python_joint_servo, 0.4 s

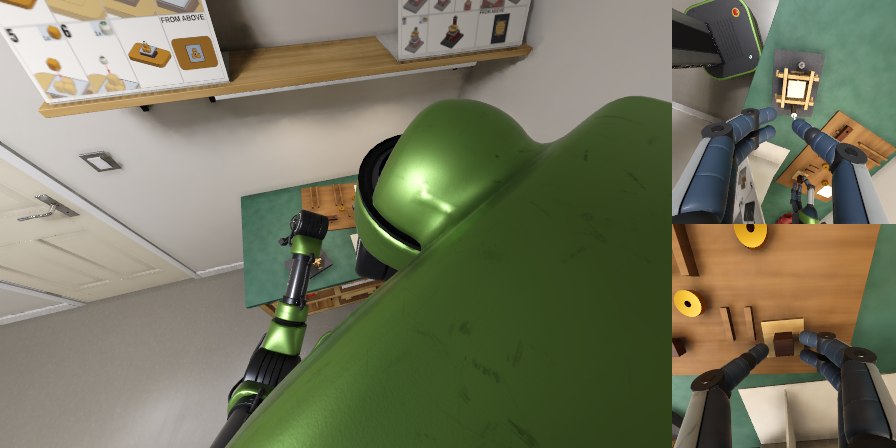R joints 66 31 44 36 -93 62, 349 -668 897, 0 0 -100, -67 -75 0, 34, tips 0 -26 146, 12 25 147, -12 25 147. L joints -65 27 82 -28 -80 -136, 374 -293 1082, -1 0 -100, 94 -33 -1, 16, tips 0 17 146, 12 -16 146, -12 -16 147. Torso joints 809. Base. Head -54 57. Camera 74 -61 1801, 32 -43 -84, -81 -59 0
right.servo_j([1.153, 0.535, 0.772, 0.626, -1.626, 1.080])
right.gripper.move(0.034)
right.move_thumb(0.000, -0.026, 0.146)
right.move_index(0.012, 0.025, 0.147)
right.move_middle(-0.012, 0.025, 0.147)
left.servo_j([-1.135, 0.464, 1.433, -0.483, -1.394, -2.380])
left.gripper.move(0.016)
left.move_thumb(0.000, 0.017, 0.146)
left.move_index(0.012, -0.016, 0.146)
left.move_middle(-0.012, -0.016, 0.147)
torso.move(0.809)
base.move(0.000, 0.000, 0.000)
head.move(-0.936, 1.003)

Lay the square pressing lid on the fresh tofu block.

right.servo_j([1.154, 0.558, 0.699, 0.624, -1.586, 1.049])
left.gripper.move(0.017)
